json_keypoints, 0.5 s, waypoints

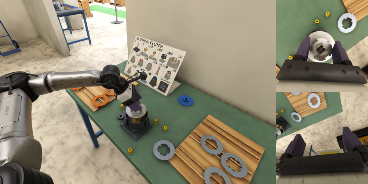R 533 1 436, 0 0 -100, 0 -100 0, 94. L 422 442 178, 50 -30 -81, -52 -85 0, 56. Base. Camera 203 72 613, 39 65 -65, 86 -52 0
{"right": {"points": [533.4, 0.6, 556.2, 533.5, 57.6, 436.2, 533.4, -56.4, 436.2]}, "left": {"points": [361.8, 478.5, 275.5, 401.9, 409.8, 178.0, 441.5, 474.5, 178.2]}, "base": [0.0, 0.0, 0.000]}

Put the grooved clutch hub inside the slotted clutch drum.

{"right": {"points": [533.8, 1.0, 556.5, 533.8, 58.0, 436.5, 533.7, -56.0, 436.5]}, "left": {"points": [361.9, 479.0, 249.0, 405.0, 415.4, 151.5, 438.3, 469.9, 151.6]}}
